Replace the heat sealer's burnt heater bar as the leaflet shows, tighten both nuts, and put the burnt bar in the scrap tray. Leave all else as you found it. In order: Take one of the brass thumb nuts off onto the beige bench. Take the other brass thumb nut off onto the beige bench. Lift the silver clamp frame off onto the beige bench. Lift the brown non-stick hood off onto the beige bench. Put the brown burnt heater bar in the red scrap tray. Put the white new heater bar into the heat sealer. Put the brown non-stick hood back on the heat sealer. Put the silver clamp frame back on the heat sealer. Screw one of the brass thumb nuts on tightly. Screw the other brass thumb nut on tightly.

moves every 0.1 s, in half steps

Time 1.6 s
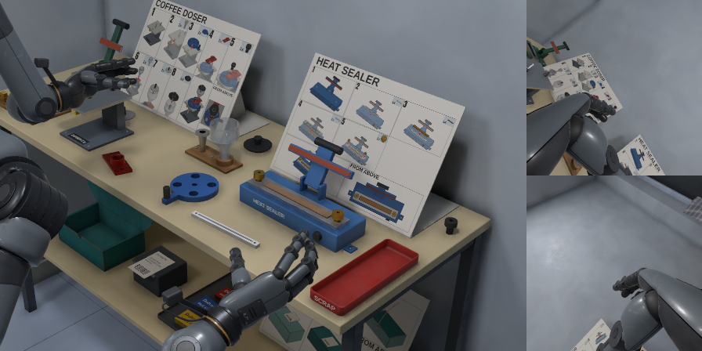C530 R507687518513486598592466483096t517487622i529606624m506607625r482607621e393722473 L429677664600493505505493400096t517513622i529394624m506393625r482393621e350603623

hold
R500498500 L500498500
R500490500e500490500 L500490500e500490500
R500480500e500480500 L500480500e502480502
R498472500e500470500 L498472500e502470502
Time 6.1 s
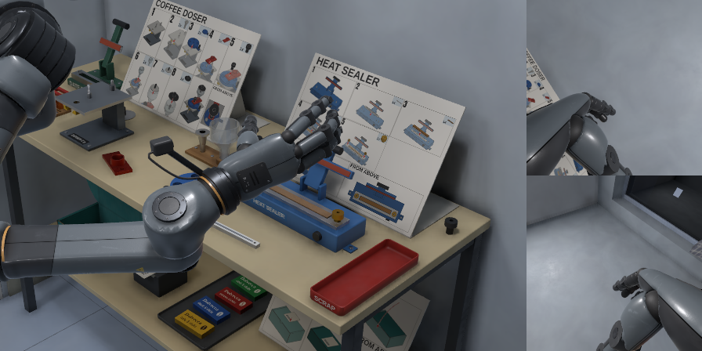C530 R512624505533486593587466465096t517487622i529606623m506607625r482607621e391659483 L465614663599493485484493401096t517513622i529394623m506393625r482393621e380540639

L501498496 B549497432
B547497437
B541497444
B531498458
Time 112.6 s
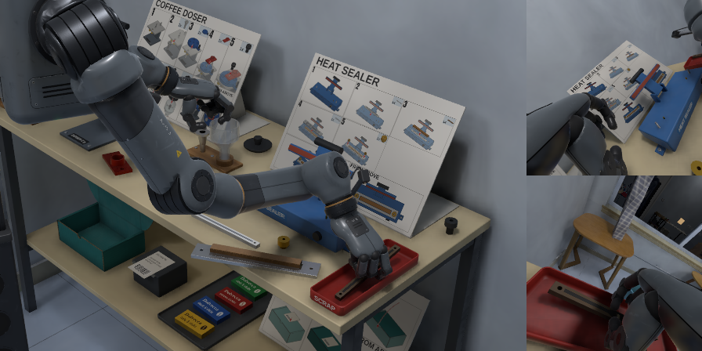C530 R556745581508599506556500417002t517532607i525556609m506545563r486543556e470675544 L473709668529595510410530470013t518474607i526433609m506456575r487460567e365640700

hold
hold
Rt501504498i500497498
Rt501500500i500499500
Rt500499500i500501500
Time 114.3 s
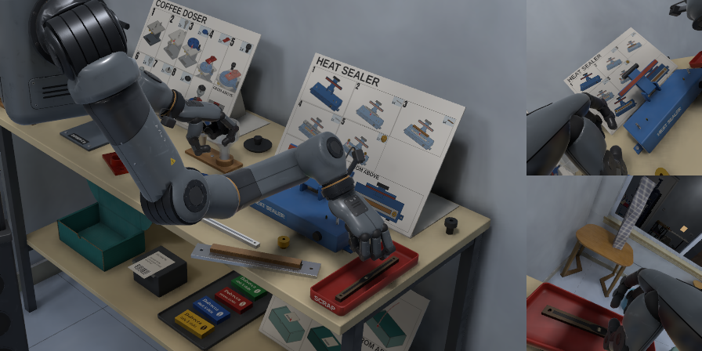C530 R555732580513599504562495422006t517530607i525562609m506544575r487541566e468676538 L477716650523597512418526448013t518474607i526433609m506456575r487460567e372660689

R488468490491472483500 L518534414495468507500e554586410
R486476490491472481500 L517536418493468507500e553572406
R487480492491472481500 L516538424493468505500e549556407
R488482492491470481500 L513546435495468505500e544544411
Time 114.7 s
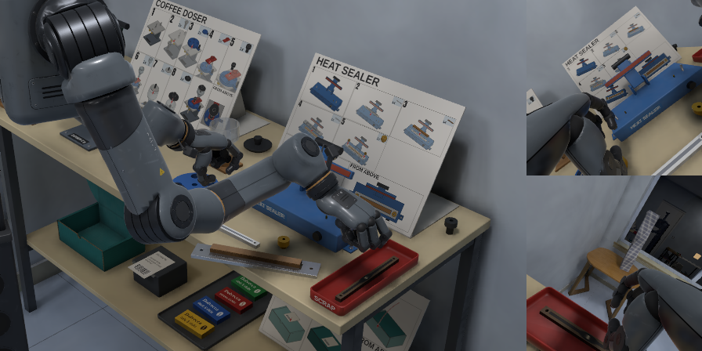C530 R553726578526597501576480438006t517530607i525562609m506544575r487541566e463677527 L479724633516598512433520429013t518474607i526433609m506456575r487460567e383676668

R488482492491470481500 L513554445495468505500e541532416
R488482490493472481500 L510562462493468505500e534522427
R488480490493472481500 L506566477493470505500e527514441
R488480490491470481500 L502558489495476505500
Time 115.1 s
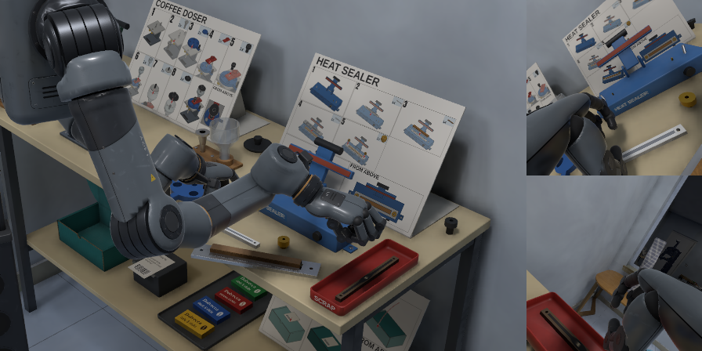C530 R551721576540592502583465457006t517530607i525562609m506544575r487541566e460675514 L481738625509599511450514414013t518474607i526433609m506456575r487460567e391682652

R488482490491472481500 L499538496496486503500
R488482490491472481500e499476443 L500522500498492500500
R488480490493472481500e501472445
R488482490493470481500
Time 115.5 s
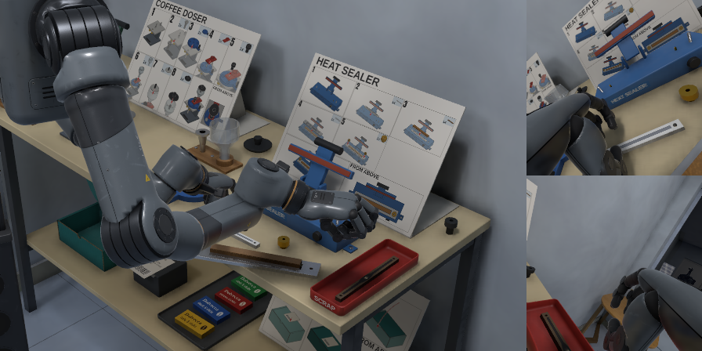C530 R549717574552585505584450479006t517530607i525562609m506544575r487541566e459670502 L481742625508599510455513412013t518474607i526433609m506456575r487460567e392682648

R488482490491470481500
R490482489491472481500
R490480489493472481500
R490480488493470481500
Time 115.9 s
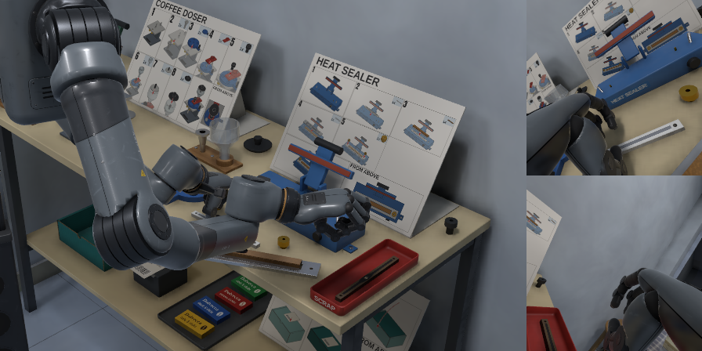C530 R547712572562578512578438501006t517530607i525562609m506544575r487541566e459663492 L481742625508599510455513412013t518474607i526433609m506456575r487460567e392682648

R490482488491470481500
R490484489491474483500
R492486491494478487500
R495490493496484490500
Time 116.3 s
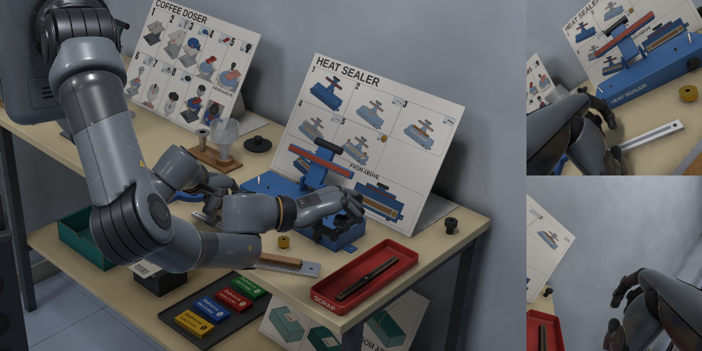C530 R545709570567571519569430519006t517530607i525562609m506544575r487541566e460655485 L481742625508599510455513412013t518474607i526433609m506456575r487460567e392682648

hold
hold
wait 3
R500498500
hold
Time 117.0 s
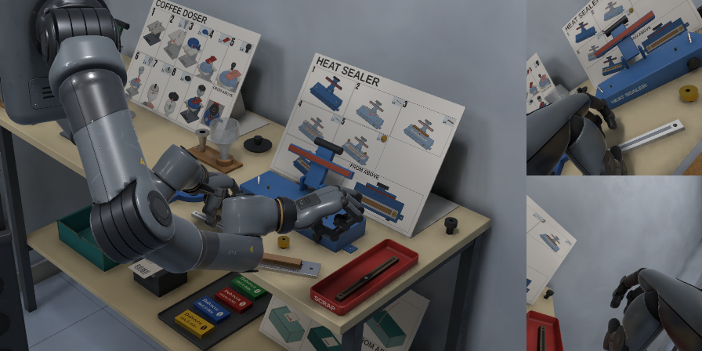C530 R545708570568571520568429520006t517530607i525562609m506544575r487541566e460653484 L481742625508599510455513412013t518474607i526433609m506456575r487460567e392682648

hold
hold
L500512500
L502524502
L504534501500502500500
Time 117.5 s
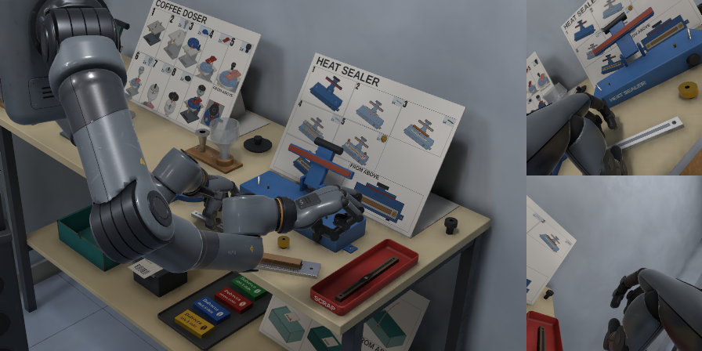C530 R545708570568571520568429520006t517530607i525562609m506544575r487541566e460653484 L481744625508599510455513412013t518474607i526433609m506456575r487460567e393682648

L504538499
L502532500
L500522500
hold
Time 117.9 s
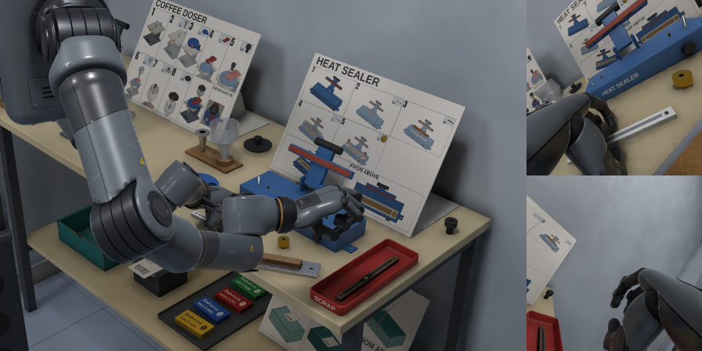C530 R545708570568571520568429520006t517530607i525562609m506544575r487541566e460653484 L482751625508599510454513412013t517474607i526433609m506456575r487460567e394682647

L498508502
R502500502 Lt500501502
Lt500502502
Lt500499502i500503500
Lt500497502i500505500
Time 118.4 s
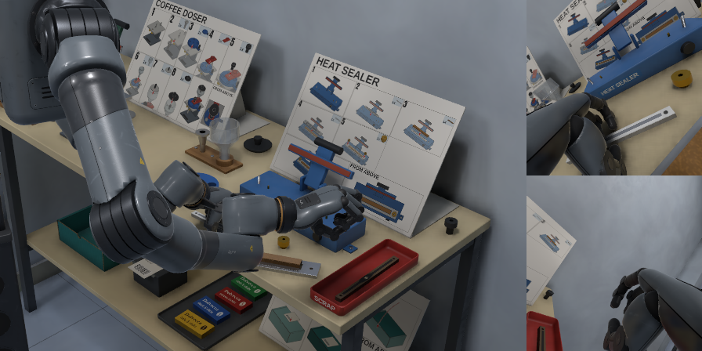C530 R545708570568571520568429520006t517530607i525562609m506544575r487541566e460653484 L482751625509599510454513412012t517473606i526433609m506456575r487460567e394682647

Li500505500
Lt500497501i499505500
Li499505500
Lt500498501i499505500
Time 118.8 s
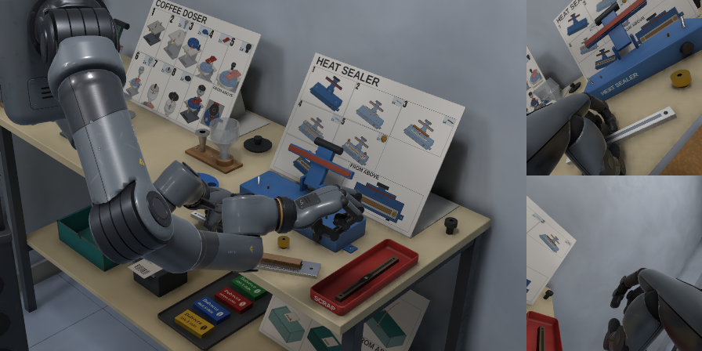C530 R545708570568571520568429520006t517530607i525562609m506544575r487541566e460653484 L482751624509599510454512412006t517471607i525439609m506456575r487460567e394682647

Lt500498501i500504500
L499506504t500497501i500499499
Lt500500501i500502498
Lt500498499i499505497m500500497r500500498
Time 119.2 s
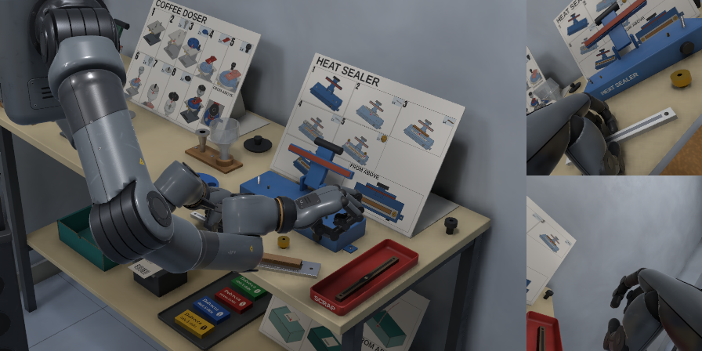C530 R545708570568571520568429520006t517530607i525562609m506544575r487541566e460653484 L482751625509599510454513412003t517469607i525441609m506456575r487460567e394682647

Lt500496498i499509496r500500497
Lt501495499m500500497
Lt501494499m500500497r500500497
Lm500500497r500500497
L499504506m500500497r500500497
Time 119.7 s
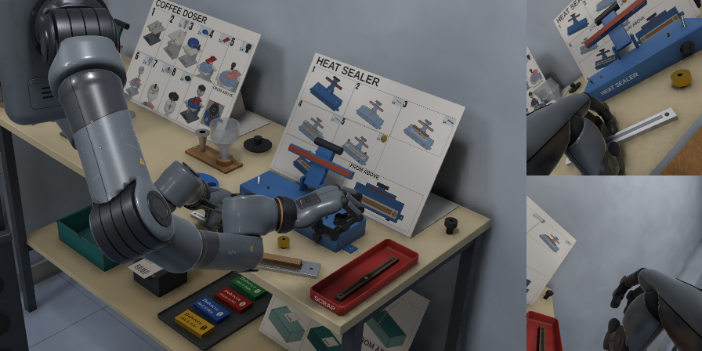C530 R545708570568571520568429520006t517530607i525562609m506544575r487541566e460653484 L482751625509599510454513412002t517469606i525444608m506456570r487460562e394682647

L501500506m500500497r500500497
L501494504
L498486502t501493498m500500497r500499497
L498480500
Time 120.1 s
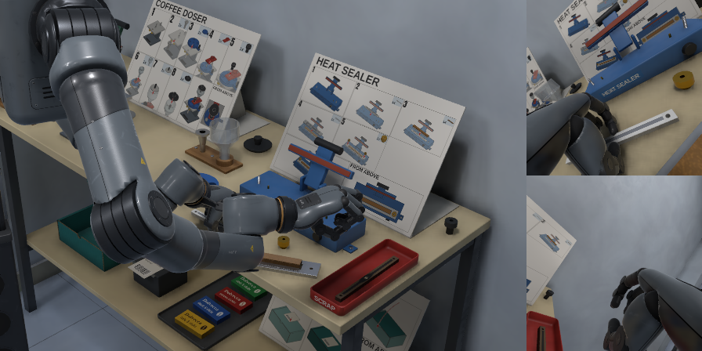C530 R545708570568571520568429520006t517530607i525562609m506544575r487541566e460653484 L482749625508599510454513412002t517469607i525444609m506456567r487459559e393682647

L500478500m500500497r500499498
L500474500e501498508
L500472500
L500470500m500499499r500499499
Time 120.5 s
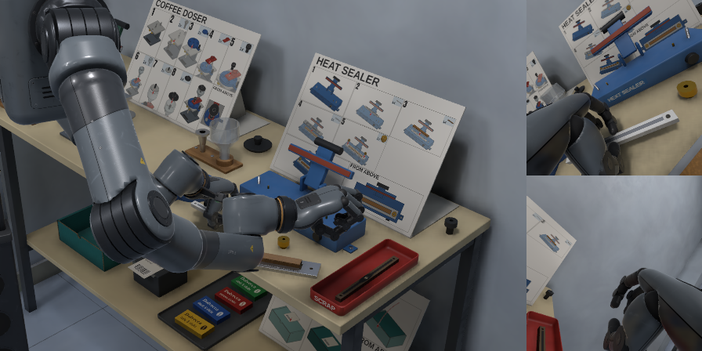C530 R545708570568571520568429520006t517530607i525562609m506544575r487541566e460653484 L482744625508599510454513412002t517469607i525444609m506456564r487458557e393682648

L500480500
hold
L500500500
hold
L500498500
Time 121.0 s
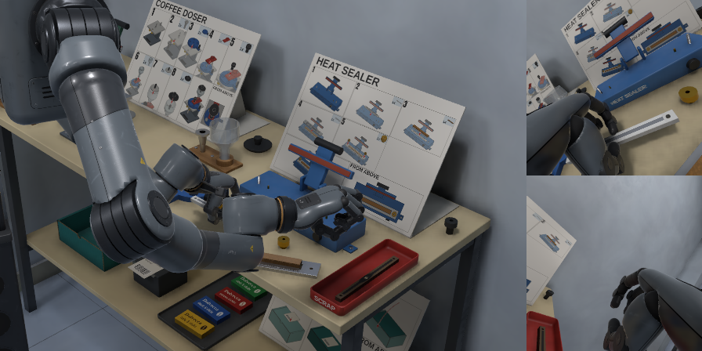C530 R545708570568571520568429520006t517530607i525562609m506544575r487541566e460653484 L482742625508599510454513412003t517469607i525444609m506455563r486458556e393682649

L498488500
L500474502
L511452504
L523434506500502500500
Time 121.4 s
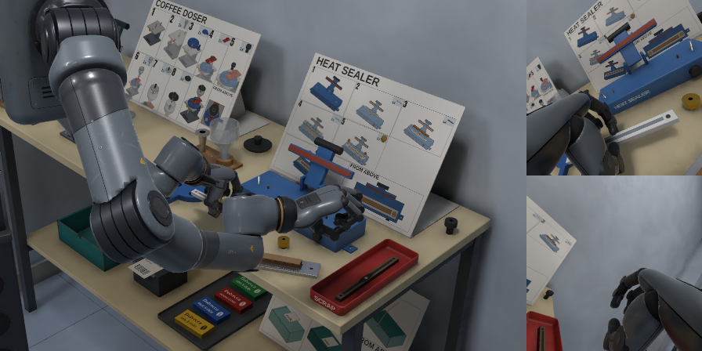C530 R545708570568571520568429520006t517530607i525562609m506544575r487541566e460653484 L483736626508599510454513412003t517469607i525444609m506455563r486458556e392682649

L551440514e540496507
L577460524
L594478529500502500500
L598494528
